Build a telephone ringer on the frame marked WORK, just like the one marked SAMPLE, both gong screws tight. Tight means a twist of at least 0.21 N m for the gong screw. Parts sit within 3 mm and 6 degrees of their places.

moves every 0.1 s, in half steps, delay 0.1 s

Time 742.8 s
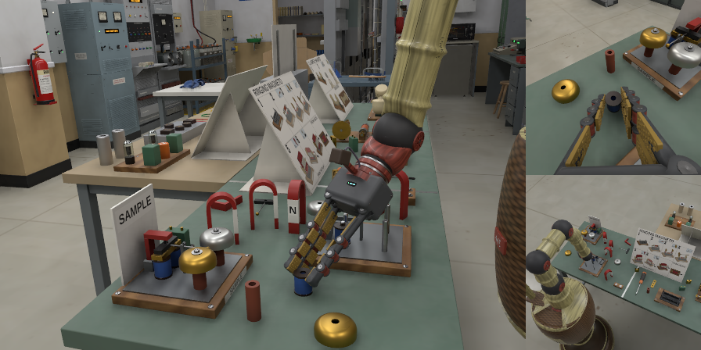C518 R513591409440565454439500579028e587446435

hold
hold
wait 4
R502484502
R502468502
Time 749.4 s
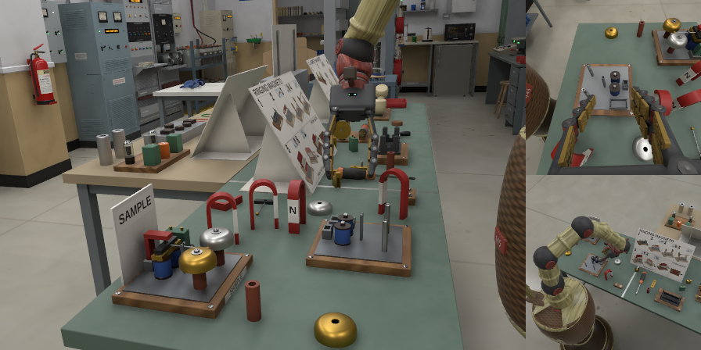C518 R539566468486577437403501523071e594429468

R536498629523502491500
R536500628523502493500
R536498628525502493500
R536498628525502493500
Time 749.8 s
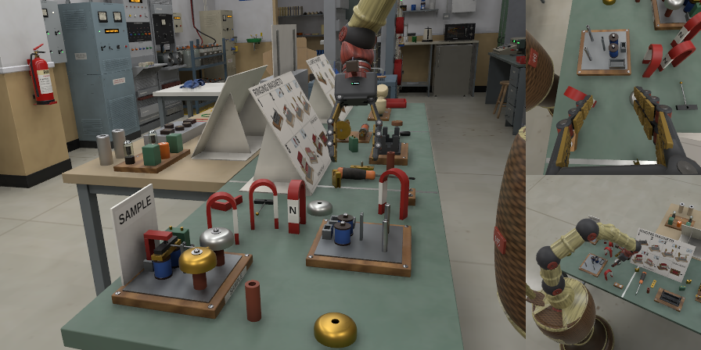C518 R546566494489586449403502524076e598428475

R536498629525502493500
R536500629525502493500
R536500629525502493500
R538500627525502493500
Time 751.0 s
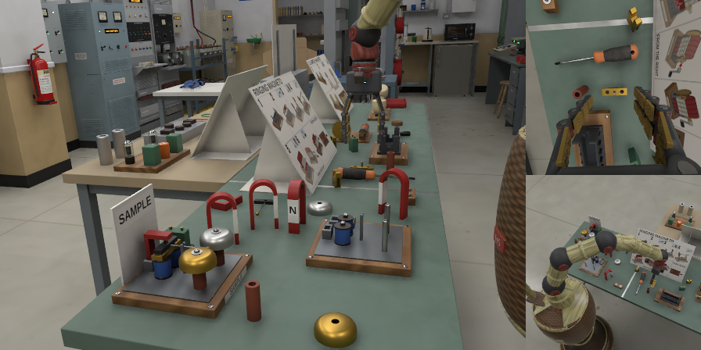C518 R565575563498600492405501530076e604439496

R502544498512500498500
R502520498
R502508498
hold
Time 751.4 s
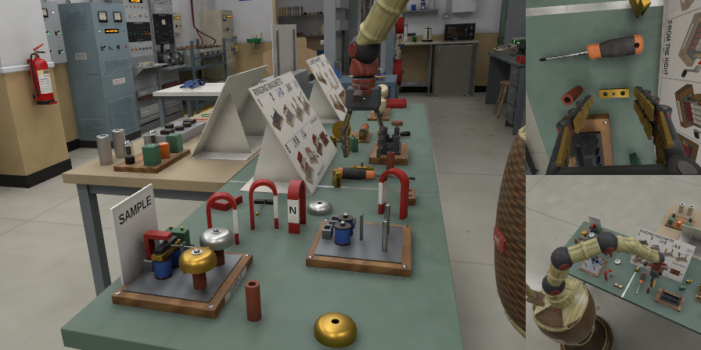C518 R565586564500600500405500531076e602444497

hold
hold
R502510500
R502522502
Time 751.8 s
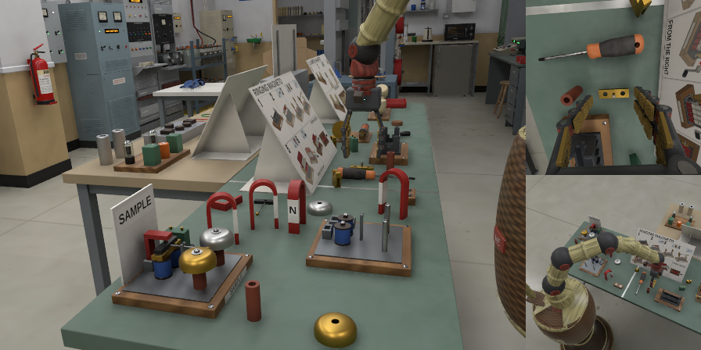C518 R565586564500600500405500531076e602444497

R502534502
R500532500
R502528498
R502518498
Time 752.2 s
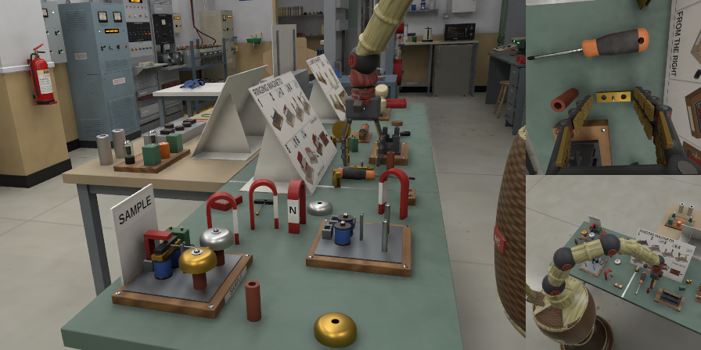C518 R565592565500600499405501531076e601448500

Re499520496
hold
R502496498
hold
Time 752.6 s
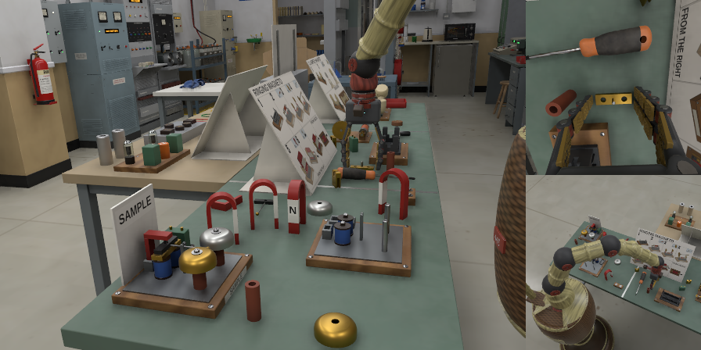C518 R565595565500600500405500531076e601451500

hold
R500496498502500500460
R502496498502500500460
R502496498500500500460
hold
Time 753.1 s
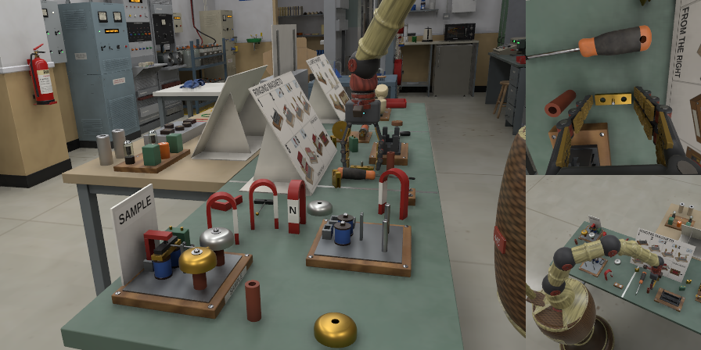C518 R565595565500600500405500531076e601451500

hold
R502496498500500500460
R503498495500500500460
R503498495500500500490
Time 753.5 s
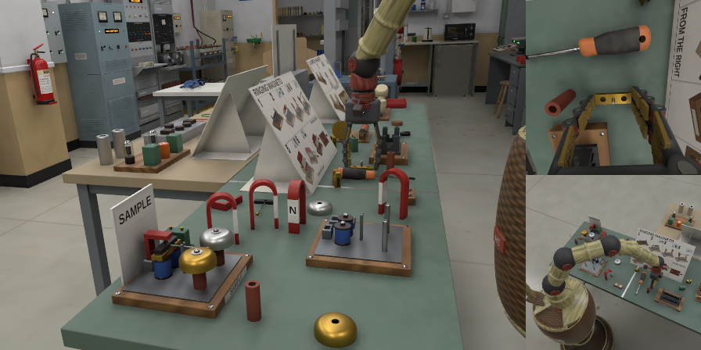C518 R565595565500600500405500531066e601451500

R503498495500500500490
R502498498502500500490
hold
hold
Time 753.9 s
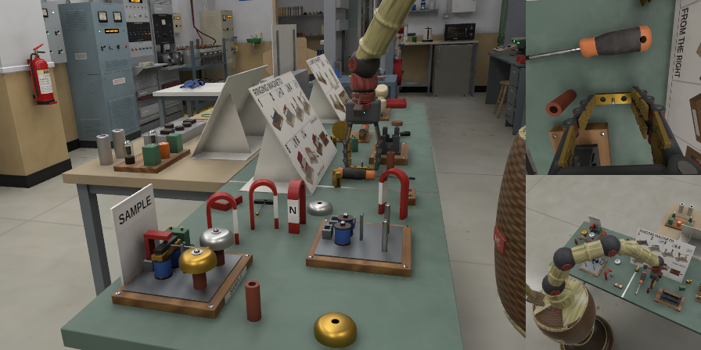C518 R565595565500600500405500531065e601450500

hold
hold
R502488498
R502474498500498500500
R500452498500492500500
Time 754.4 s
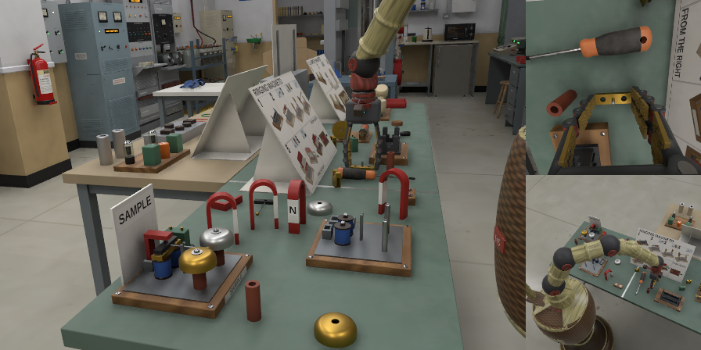C518 R565594564500600500405500531065e601450500

R501436494500486500500
R497424474500476500500
R490418451500468500500
R479434414500460500500
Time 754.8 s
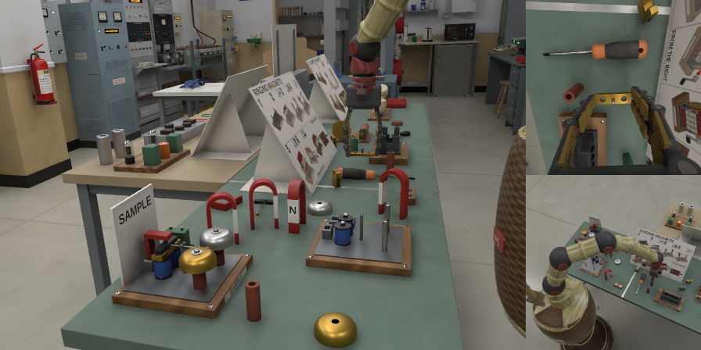C518 R564582562500600501402500519065e603442495

R471460385498456498500
R466484370498454498500
R466492370498456498500
R468496370498456500500
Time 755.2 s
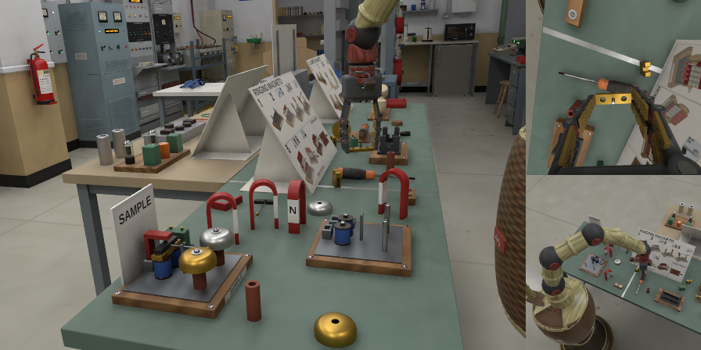C518 R558575540500600501401500489065e602431482

R468498368498456500500
R468496368498454500500
R467498366498454498500
R466496368498454500500
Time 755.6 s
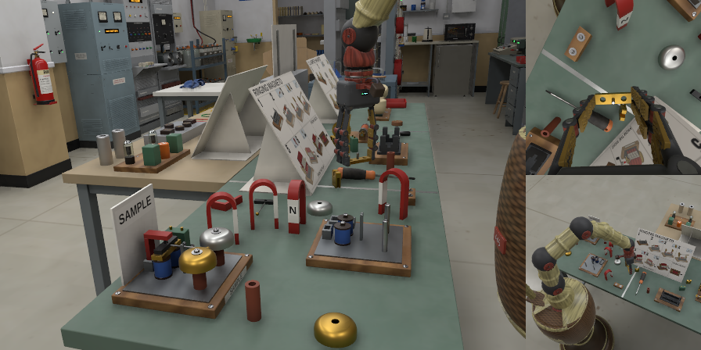C518 R552575517500600501407501463065e599425468

R466498368498456500500
R468498368496456501500
R467498366496456501500
R466496368496454501500
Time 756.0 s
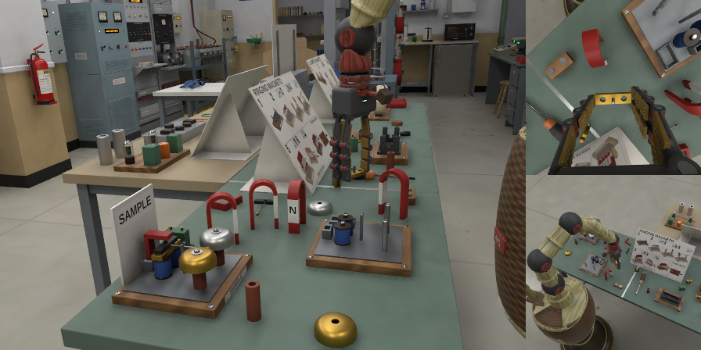C518 R545575488501600501426501433065e597422455

R466496368498454500500
R466498368498456500500
R466498372496458501500
R471500385496460499500
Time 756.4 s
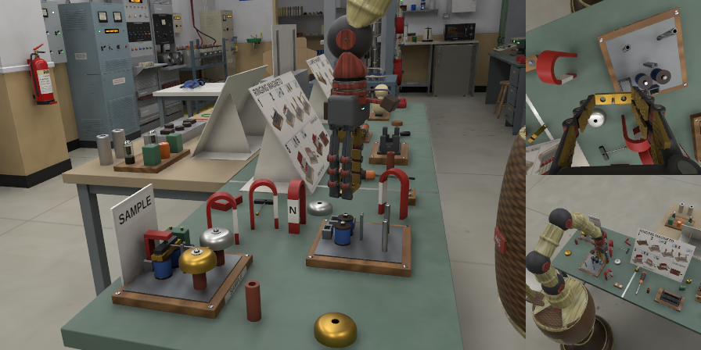C518 R538575462501600502450502414065e594420443

R477500405496466501500
R485504434496476501500
R490508461496486501500
R496506482498494500500
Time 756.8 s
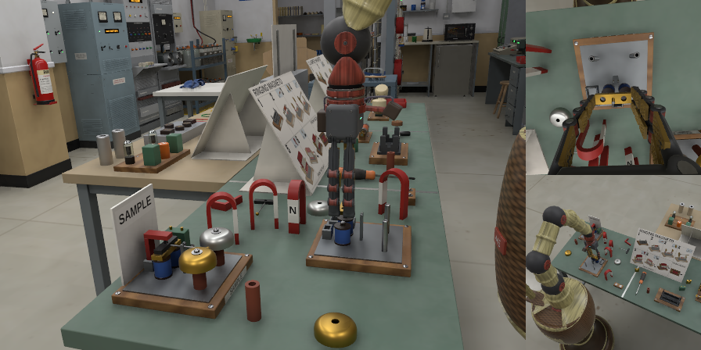C518 R533576446501600501468501405065e591420434

hold
hold
hold
hold
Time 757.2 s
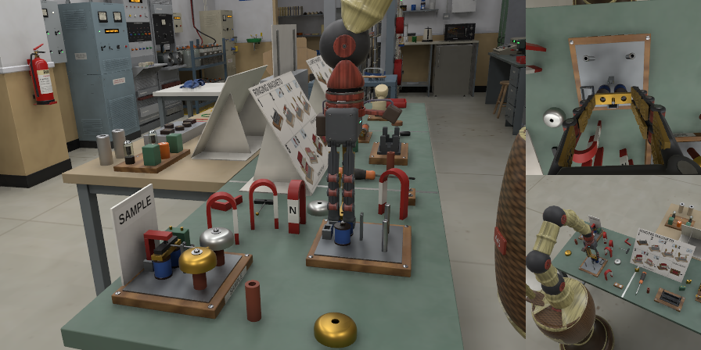C518 R533577443501600500471501404065e590420434

hold
R501498504
hold
hold
hold
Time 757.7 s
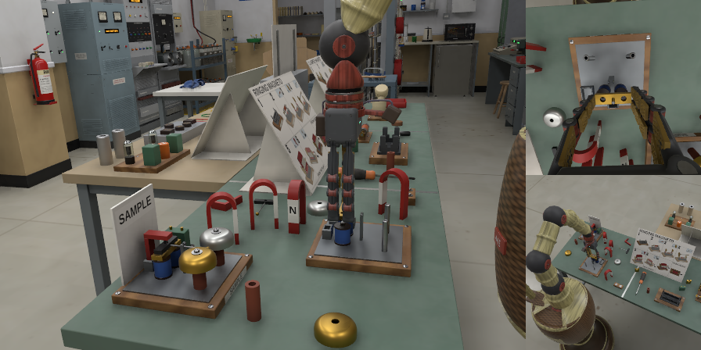C518 R533577444501600500471501404065e590421434

R503502504500500502500
R501508506501498504500
R503510505
R503508504
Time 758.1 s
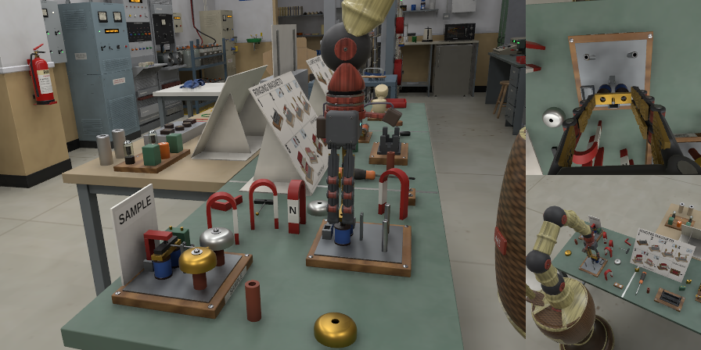C518 R532579444499600501471500404065e589421434

R502506502
R502506502
R502506502
R502506502
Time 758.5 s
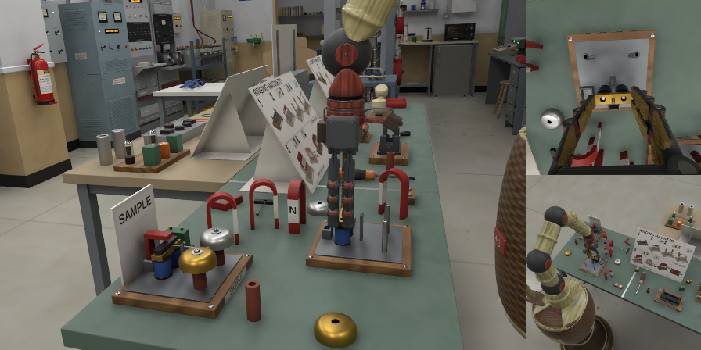C518 R533581444499600501471501404065e588422434

hold
hold
hold
R502498502498500500510
R502498502498500500508
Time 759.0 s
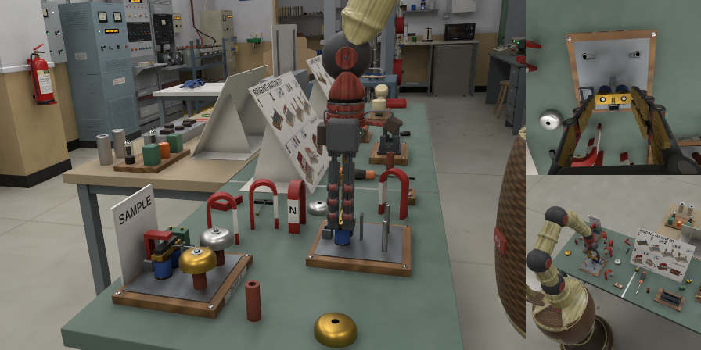C518 R533582444499600501471500404065e588423434

hold
hold
hold
hold
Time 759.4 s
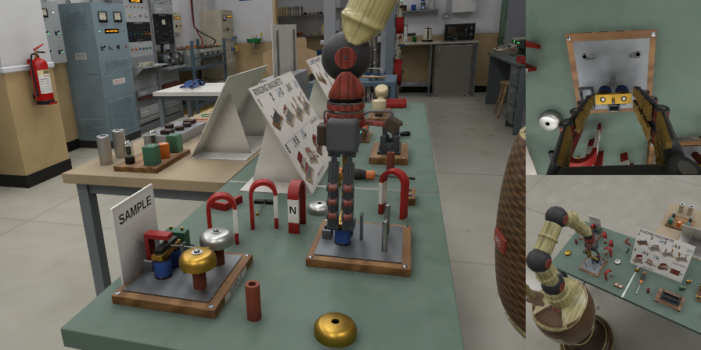C518 R533582444499600500471500404075e588423435

hold
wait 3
R502484502
R502468502
R502444502
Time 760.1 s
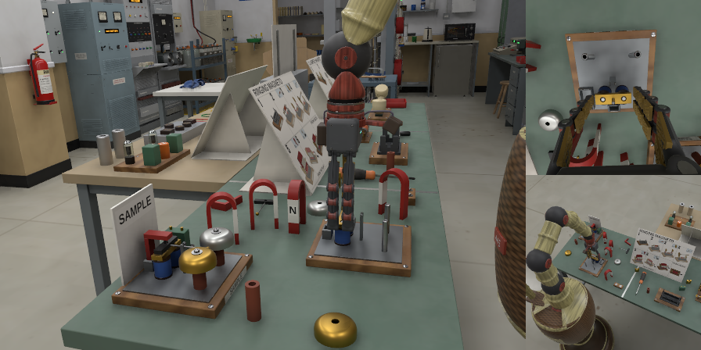C518 R533582444499600500471500404073e588423435

R501430506
R483420530
R465422560
R445444591500498498500
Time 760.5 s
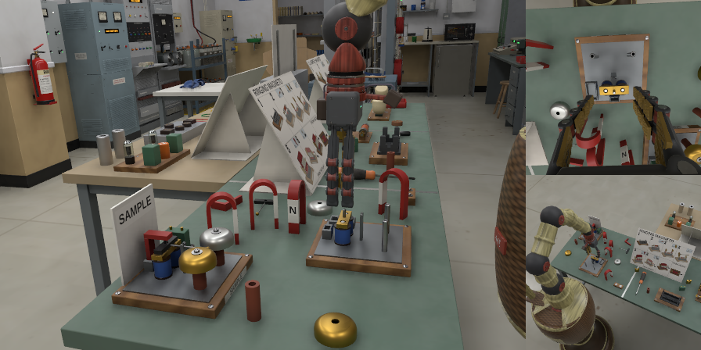C518 R532569446499600500471500404073e595416434

R434470609
R431490616
R432496618502498500500
R434496617
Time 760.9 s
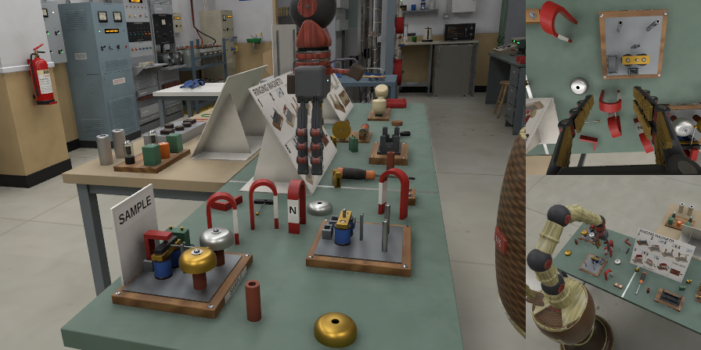C518 R521561463500600499472499404073e590418442

R431498616
R431504616502498502500
R434518611
R443548595
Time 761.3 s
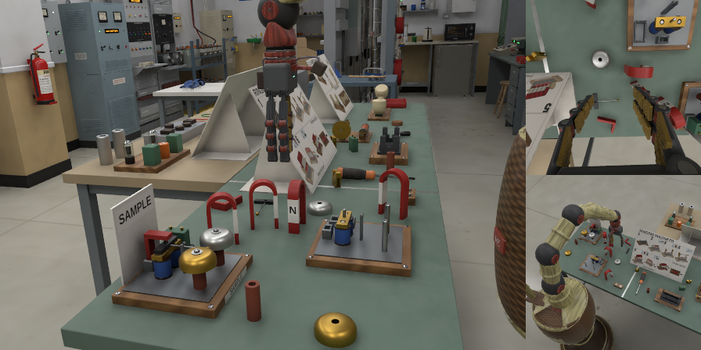C518 R505562489500600499474499404073e579426455

R457578572
R477596539502498502500
R491590514502498502500
R502570498
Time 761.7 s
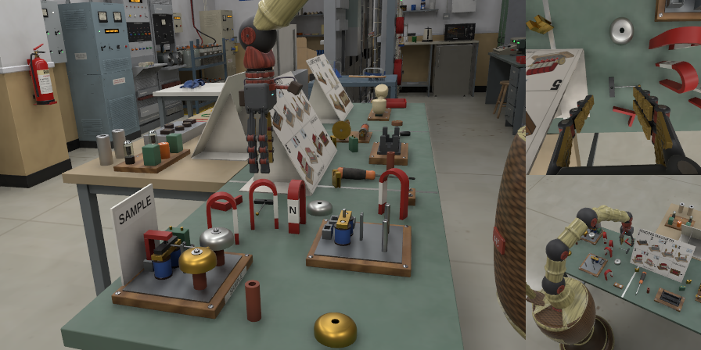C518 R496575505501600499474499403073e569440465

R503544495
R503520495
R502506498
hold
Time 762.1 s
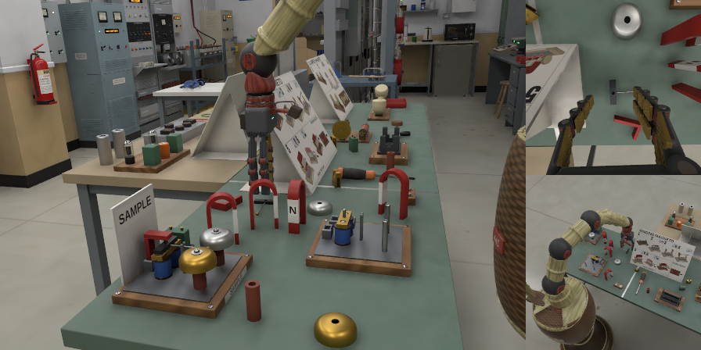C518 R496586505500600499475500403073e565447467

hold
hold
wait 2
R501496496
hold
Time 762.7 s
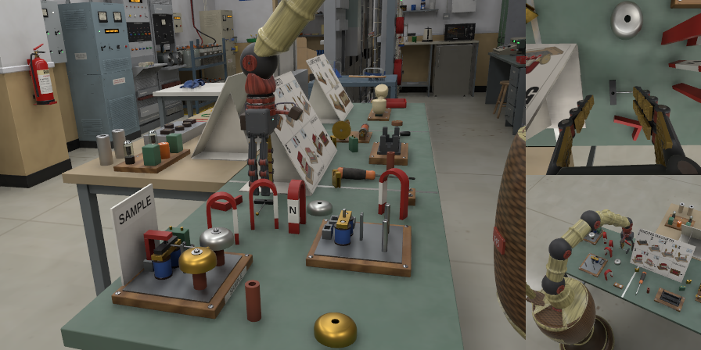C518 R496586505500600500475500403073e565447467

R501496496
hold
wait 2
R502508500500500500463
R502522502
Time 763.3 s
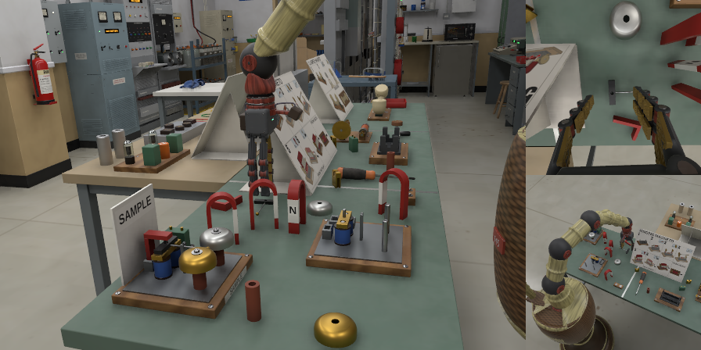C518 R496586504500600500475500403073e565447467

R502532502500502500500
R502532502
R502526500
R504518499
